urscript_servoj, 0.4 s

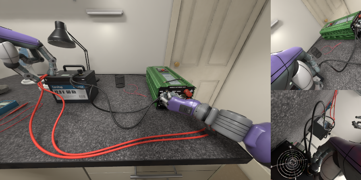R joints 69 69 -44 127 16 -13 -34, 575 -165 117, 100 3 0, -3 100 -3, 18, tips 5 31 123, 25 61 124, 7 66 125, -10 41 57. L joints 144 76 -67 117 96 -83 18, 457 272 263, 20 0 -98, -89 42 -18, 24, tips 15 -28 124, 24 -66 125, 6 -67 126, -10 -40 66. Torso joints 343. Base. Head 0 29. Camera 201 0 350, 88 0 -48, 0 -100 0
servoj([1.2053, 1.2012, -0.7653, 2.2101, 0.2822, -0.2235, -0.5999]) # right
rq_move(207) # right
set_thumb([0.005, 0.031, 0.123]) # right
set_index([0.025, 0.061, 0.124]) # right
set_middle([0.007, 0.066, 0.125]) # right
set_ring([-0.010, 0.041, 0.057]) # right
servoj([2.5178, 1.3266, -1.1614, 2.0334, 1.6829, -1.4536, 0.3220]) # left
rq_move(192) # left
set_thumb([0.015, -0.028, 0.124]) # left
set_index([0.024, -0.066, 0.125]) # left
set_middle([0.006, -0.067, 0.126]) # left
set_ring([-0.010, -0.040, 0.066]) # left
set_torso([0.343])
set_base([0.000, 0.000, 0.0000])
set_head([-0.0005, 0.4980])

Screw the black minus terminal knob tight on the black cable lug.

servoj([1.5410, 1.2626, -1.0845, 2.2345, 0.4101, -0.3178, -0.7743]) # right
rq_move(196) # right
set_thumb([0.008, 0.027, 0.123]) # right
set_index([0.024, 0.064, 0.124]) # right
set_middle([0.007, 0.067, 0.125]) # right
set_ring([-0.010, 0.041, 0.058]) # right
servoj([2.5183, 1.3263, -1.1610, 2.0329, 1.6831, -1.4545, 0.3218]) # left
set_thumb([0.016, -0.028, 0.124]) # left
set_middle([0.007, -0.067, 0.125]) # left
set_ring([-0.010, -0.040, 0.065]) # left
set_base([0.000, 0.000, -0.0002])
